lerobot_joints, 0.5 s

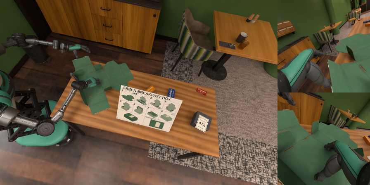R joints 51 37 -36 96 48 -63 29, 619 -131 18, 0 30 -95, 98 17 5, 96, tips 15 -11 122, 21 104 125, 4 106 125, -12 107 122, -28 104 102. L joints 69 45 -60 101 29 -53 66, 670 132 89, 34 -27 -90, -94 -8 -33, 96, tips 16 8 123, 21 -106 124, 4 -106 125, -13 -107 122, -28 -104 102. Torso joints 168. Base. Camera 566 -849 1065, 31 38 -87, 86 -51 9
{"right_j1.pos": 50.6, "right_j2.pos": 36.6, "right_j3.pos": -36.2, "right_j4.pos": 95.9, "right_j5.pos": 47.9, "right_j6.pos": -63.2, "right_j7.pos": 29.4, "right_grip.pos": 100, "right_thumb_x.pos": 15.0, "right_thumb_y.pos": -11.1, "right_thumb_z.pos": 122.3, "right_index_x.pos": 21.2, "right_index_y.pos": 104.3, "right_index_z.pos": 124.7, "right_middle_x.pos": 3.9, "right_middle_y.pos": 106.3, "right_middle_z.pos": 125.3, "right_ring_x.pos": -12.3, "right_ring_y.pos": 106.7, "right_ring_z.pos": 121.6, "right_little_x.pos": -27.9, "right_little_y.pos": 104.1, "right_little_z.pos": 102.3, "left_j1.pos": 69.1, "left_j2.pos": 45.5, "left_j3.pos": -59.6, "left_j4.pos": 101.0, "left_j5.pos": 28.9, "left_j6.pos": -53.3, "left_j7.pos": 66.2, "left_grip.pos": 100, "left_thumb_x.pos": 16.2, "left_thumb_y.pos": 7.9, "left_thumb_z.pos": 122.8, "left_index_x.pos": 21.1, "left_index_y.pos": -105.6, "left_index_z.pos": 124.3, "left_middle_x.pos": 4.0, "left_middle_y.pos": -106.3, "left_middle_z.pos": 125.4, "left_ring_x.pos": -12.9, "left_ring_y.pos": -107.3, "left_ring_z.pos": 121.9, "left_little_x.pos": -27.9, "left_little_y.pos": -104.5, "left_little_z.pos": 102.1, "t1.pos": 168.5, "forward.pos": 0.0, "left.pos": 0.0, "turn_left.pos": 0.0}

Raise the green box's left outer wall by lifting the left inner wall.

{"right_j1.pos": 50.0, "right_j2.pos": 36.3, "right_j3.pos": -36.6, "right_j4.pos": 94.8, "right_j5.pos": 48.0, "right_j6.pos": -62.4, "right_j7.pos": 28.8, "right_grip.pos": 90, "right_thumb_x.pos": 12.4, "right_thumb_y.pos": -8.0, "right_thumb_z.pos": 122.8, "right_index_x.pos": 21.3, "right_index_y.pos": 105.6, "right_index_z.pos": 123.5, "right_middle_x.pos": 4.0, "right_middle_y.pos": 104.6, "right_middle_z.pos": 125.5, "right_ring_x.pos": -13.0, "right_ring_y.pos": 106.5, "right_ring_z.pos": 121.9, "right_little_x.pos": -27.6, "right_little_y.pos": 103.9, "right_little_z.pos": 102.6, "left_j1.pos": 73.8, "left_j2.pos": 36.8, "left_j3.pos": -65.1, "left_j4.pos": 98.5, "left_j5.pos": 20.6, "left_j6.pos": -65.9, "left_j7.pos": 62.1, "left_grip.pos": 100, "left_thumb_x.pos": 18.7, "left_thumb_y.pos": 8.4, "left_thumb_z.pos": 122.9, "left_index_x.pos": 21.1, "left_index_y.pos": -105.8, "left_index_z.pos": 124.3, "left_middle_x.pos": 4.1, "left_middle_y.pos": -106.4, "left_middle_z.pos": 125.4, "left_ring_x.pos": -12.8, "left_ring_y.pos": -107.3, "left_ring_z.pos": 122.0, "left_little_x.pos": -28.5, "left_little_y.pos": -104.5, "left_little_z.pos": 101.8, "t1.pos": 167.8, "forward.pos": 0.0, "left.pos": 0.0, "turn_left.pos": 0.0}
